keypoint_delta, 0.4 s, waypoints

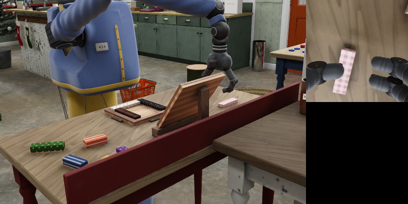R 272 452 1471, -1 100 0, -79 -1 61, 38, tips 0 -31 159, 15 29 160, -15 29 161. Base. Camera 524, -1 32 95, 100 4 0

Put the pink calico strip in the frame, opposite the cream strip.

R539511512497500488505501510t500499500i500500500m500500500 B500500500
